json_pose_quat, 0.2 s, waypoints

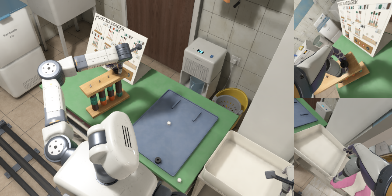R 355 -518 272, 0 0 -100, 100 0 0, 96, tips 15 -12 123, 21 106 124, 4 106 125, -13 107 122, -28 104 102. L 617 352 218, 0 0 -100, -41 -91 0, 24, tips 15 -26 125, 24 -65 126, 6 -66 125, -10 -40 66, -22 -39 59. Base. Camera -203 -269 1186, 57 31 -76, 48 -88 0
{"right": {"position": [0.355, -0.518, 0.272], "rotation": [0.000, 0.707, 0.707, 0.000], "gripper": 0.096, "thumb": [0.015, -0.012, 0.123], "index": [0.021, 0.106, 0.124], "middle": [0.004, 0.106, 0.125], "ring": [-0.013, 0.107, 0.122], "little": [-0.028, 0.104, 0.102]}, "left": {"position": [0.617, 0.352, 0.218], "rotation": [0.001, -0.977, 0.212, 0.001], "gripper": 0.024, "thumb": [0.015, -0.026, 0.125], "index": [0.024, -0.065, 0.126], "middle": [0.006, -0.066, 0.125], "ring": [-0.010, -0.040, 0.066], "little": [-0.022, -0.039, 0.059]}, "base": [0.000, 0.000, 0.000]}

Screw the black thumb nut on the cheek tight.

{"right": {"position": [0.354, -0.518, 0.272]}, "left": {"position": [0.617, 0.352, 0.217], "rotation": [0.000, -0.881, 0.474, 0.001], "gripper": 0.009, "thumb": [0.016, -0.037, 0.122], "index": [0.023, -0.060, 0.124], "middle": [0.006, -0.061, 0.124], "ring": [-0.010, -0.040, 0.061], "little": [-0.020, -0.039, 0.056]}}
